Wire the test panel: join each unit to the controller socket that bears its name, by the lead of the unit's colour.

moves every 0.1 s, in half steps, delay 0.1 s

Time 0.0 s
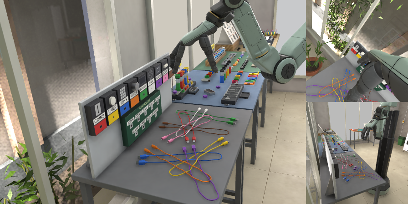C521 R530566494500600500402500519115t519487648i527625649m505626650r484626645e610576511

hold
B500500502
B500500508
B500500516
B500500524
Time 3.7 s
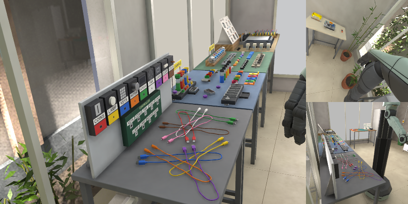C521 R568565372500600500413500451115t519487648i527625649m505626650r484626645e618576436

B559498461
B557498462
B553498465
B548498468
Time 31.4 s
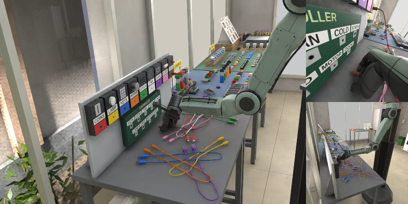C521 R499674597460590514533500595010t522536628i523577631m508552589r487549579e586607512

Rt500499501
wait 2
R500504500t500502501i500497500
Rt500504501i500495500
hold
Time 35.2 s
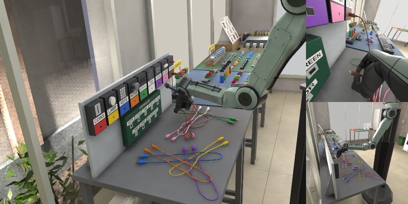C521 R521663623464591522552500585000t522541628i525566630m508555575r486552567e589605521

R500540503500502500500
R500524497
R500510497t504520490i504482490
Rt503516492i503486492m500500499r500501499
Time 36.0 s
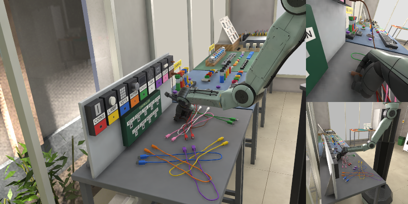C521 R521674624464591522553500585001t522541629i525567631m508555574r486553566e587604523

hold
Rt501506498i500495498
Rt500499500i500499500m500500499r500501499
Ri500500499
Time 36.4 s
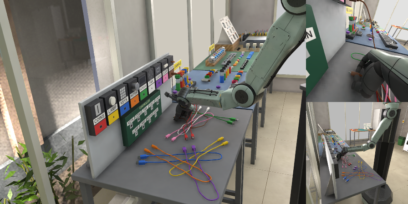C521 R521674624464591522553500585001t522540629i525567631m508555575r486552567e587604523

Rt500499500i500501499
hold
Rt500499500i500501500m500500501r500500501
Rt500495500i500505500m500500502r500499501
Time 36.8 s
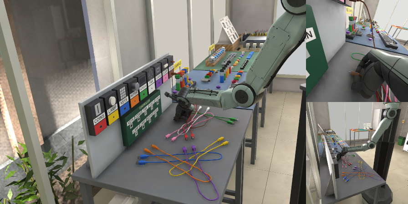C521 R521674624464591522553500585004t522539629i525569631m508555574r486553566e587604523

Rt500492500i499510499m500498507r500497506
Rt500494500i499507500m500497509r500496508
Rt500499500i499503500m500498509r500497508
Rt500502500m500500507r500499507
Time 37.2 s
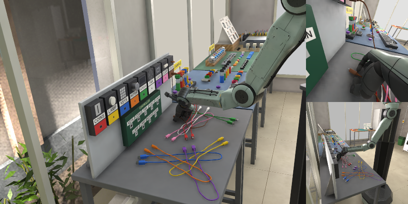C521 R521674624464591522553500585014t522532629i524578631m508552583r487549574e587604523

Rm500501505
R500496500
R500490500r500500501
R503484497t500501500
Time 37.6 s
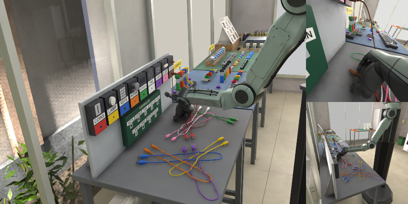C521 R521673624464591522553500585012t522534629i524577631m508552589r487548579e587604523

R511476494t500502500
R520474489t500501500m500500501
R527478483
R529482481
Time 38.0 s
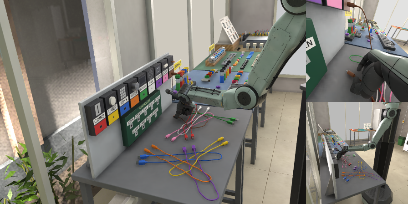C521 R523669623464591522553500585011t522535629i524577631m508552589r487548579e590605521

R523490484
R512496490
hold
R500500500
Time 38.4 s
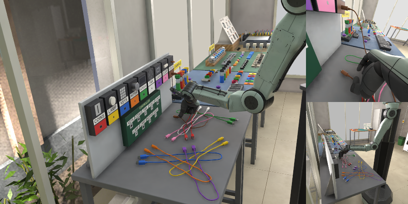C521 R528666619464591522553500585010t522535629i524577631m508552590r487548579e594608516

hold
hold
R502484496500490500500
R500468490501478502500
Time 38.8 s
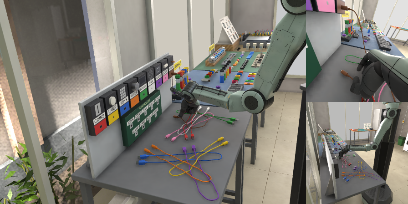C521 R528665619463591521551500586010t522535629i524577631m508552590r487548579e595608516

R497448487500466503500
R496430483498458504500
R491424476498450504500
R487430472498446504500
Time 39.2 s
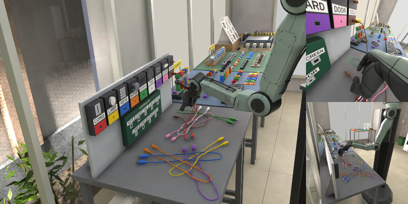C521 R527653615458590510527501596010t522535629i524577631m508552590r487548579e600610513

R483444467498444504500
R475474451497440505500
R467506434495436504500
R462534425495436504500
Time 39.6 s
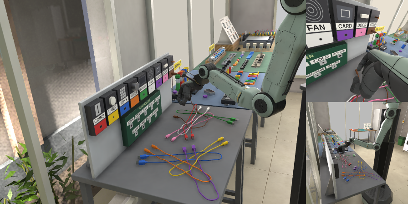C521 R522644605455589489483503598010t522535629i524577631m508552590r487548579e604611512

R459552422495434504500
R461562421494434502500
R463562427494438502500
R468562439493446501500
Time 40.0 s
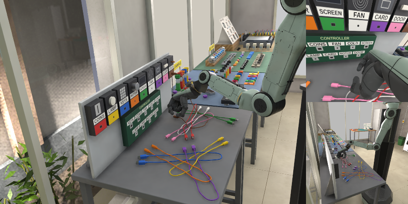C521 R513657585467588465433505574010t522535629i524577631m508552590r487548579e603610514

R473554455494460502500
R484538471496476501500
R494524487497490500500
hold
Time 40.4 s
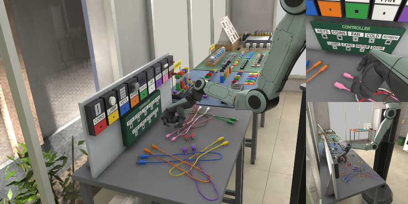C521 R509665578475586456419507559010t522535629i524577631m508552590r487548579e599609518

R500504500500500500500
hold
hold
hold
hold
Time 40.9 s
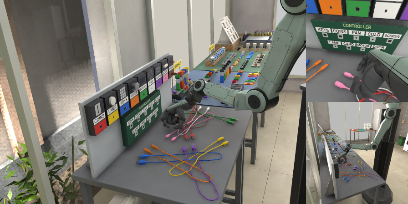C521 R509666578475586456419507559010t522535629i524577631m508552590r487548579e599609518

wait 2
R494502492
R487504485
R481506477500498500500
R477512472
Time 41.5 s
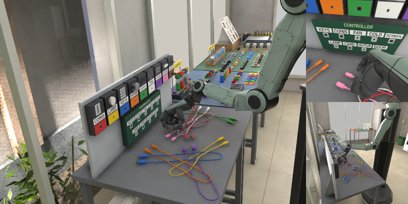C521 R507666575475586456419507558010t522535629i524577631m508552590r487548579e599609517

R481520477
R490526485
R496526493
R499522498
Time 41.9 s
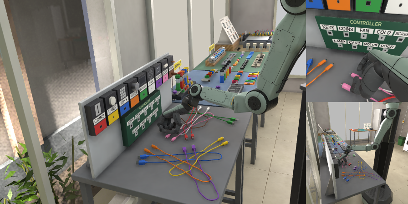C521 R504670571476586456419507558010t522535629i524577631m508552590r487548579e598609516

R500514500500500500500
R500506500
hold
R500502500
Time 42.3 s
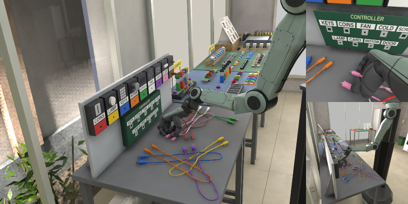C521 R504674571476586456419507558010t522535629i524577630m508552590r487548579e598609516

hold
hold
Rt500501500i500499500
Rt500504500i500495500
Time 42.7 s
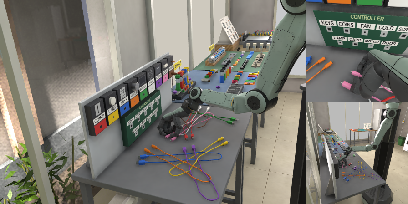C521 R504674571476586456419507558010t522535629i524577630m508552590r487548579e598609516

hold
Rt500504500i500495500
Ri501495500
Ri501495500
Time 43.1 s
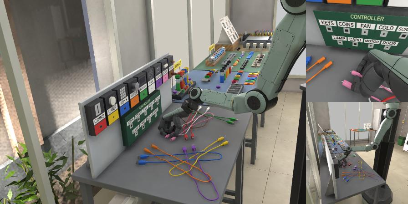C521 R504674571476586456419507558004t522539629i524572630m508552590r487548579e598609516

Rt500498500i500500501
Rt501507497i501493497m500500498r500500499
Rt502516492i503486492m500499496r500500497
Rt502522488i504480487r500500496
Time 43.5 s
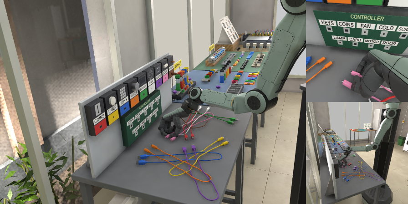C521 R504674571476586456419507558002t523540629i525569631m508552589r487548579e598609516

Rt503521489m500500496
Rt502518491i501483490m500500496r500500497
Rt502514494i502487493m500500496r500500497
Rt502510496i502490495m500500496r500500497
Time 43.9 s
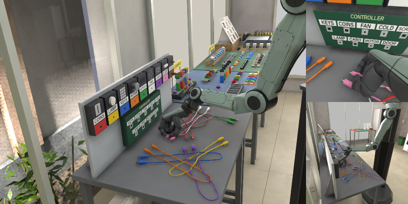C521 R504674571476586456419507558000t522542628i525568631m508552583r487548574e598609516

Rm500500496r500501497
Ri499489494m500500496r500501497
hold
Rm500501498r500501497
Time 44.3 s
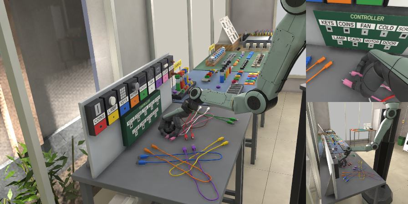C521 R504674571476586456419507558000t522542628i525567631m508552578r487549570e598609516

R500496500
R500490500m500502499r500501498
R503478500m500501499r500502499
R504466502500504500500
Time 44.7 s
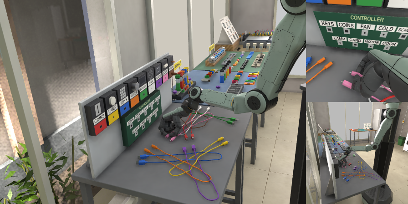C521 R504672571476586456419507558000t522542628i524567631m508554576r487551568e598609516

R509458508500518500500
R519456513500532500500
R523464525501546502500t501512495i502488494
R526472535504556502500t502514493i503486492
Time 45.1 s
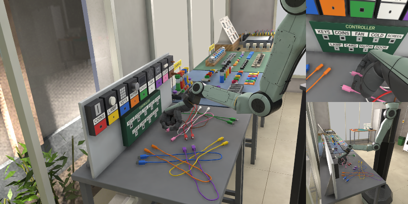C521 R506664573470587460427507568000t522542628i524567631m508554576r487552567e602611511

R520480540503558500500t502516492i503484491
R512484542503556500500t503519490i504482489
R503488542503554500500t503521489i503480487
R496488542503552500500t503522488i503479486
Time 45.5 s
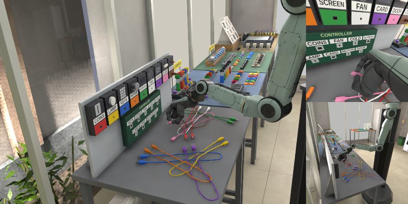C521 R510659582456587477462505592000t522542629i526567631m508554576r487552567e607613504

R490490542502550499500
R487492541503550497500
R487496541504552499500
R486500540504552499500
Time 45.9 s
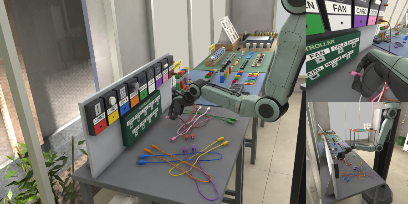C521 R508656594450587500506503600000t522542629i525567632m508554576r487552567e601612506

R485506538503552497500
R482516538503552497500
R480522535503548497500
R475520526502534499500
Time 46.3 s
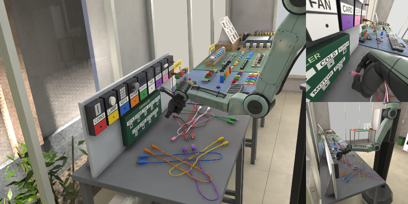C521 R505659603455587521544501590000t522542629i525567632m508554576r487552567e588607512

R474516519499518498500
R482508512499508498500
R488502505
Rt504519490i504481488
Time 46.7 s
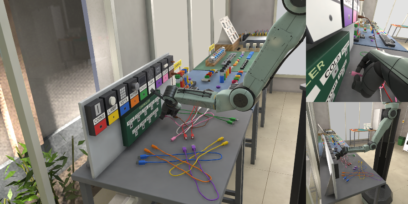C521 R500662608459587526555501584000t522542629i525567632m508554576r487552567e580603517

Rt503515493i502485491m500501498r500501499
R500500500t502510495i502489494
Rt502510495m500500499
Ri499489493m500500501r500499500
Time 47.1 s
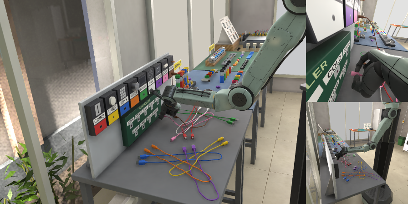C521 R500662608459587526555501584000t522542629i526567632m508555574r486553566e580603517

hold
hold
R498500501500496497500
R494498502498494494500
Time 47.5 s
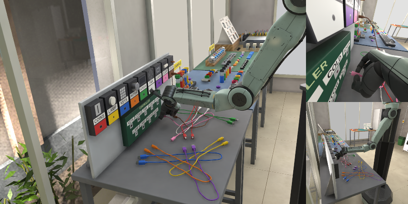C521 R500662608459587526555501584000t522542629i526567632m508555575r486552566e580603517

R489496506496492493500
R488496507496492493500
R487498506498494494500
R487498506
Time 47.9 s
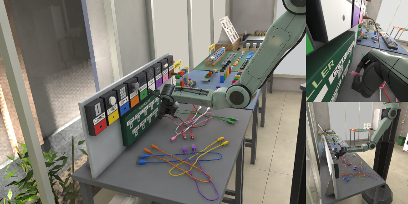C521 R497661609462590522550500587000t522542629i526567632m508555575r486552566e577601519

R491500505
R493498504
R494498502
R494498502t502512494r500500501
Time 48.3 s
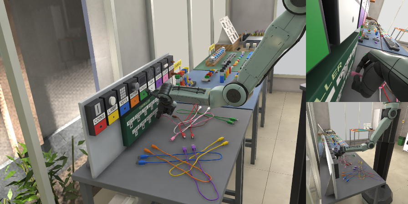C521 R496661610463590522549499587000t522542629i526567632m508555575r486552566e575600520

Rt503514493i502487492
Rt503516492i502485490
Rt504518490i502482488
Rt504520489i501480487
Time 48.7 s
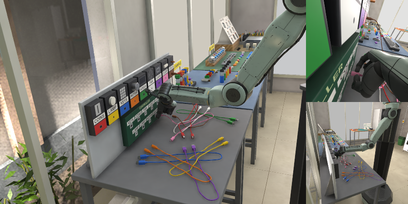C521 R496661610463590522549499587000t522542629i528567632m508555575r486552567e575600521

Rt505522487i503479485
Ri505480486
R498500501t505523486i505478484
R496500501501500502500t505525485i505477483
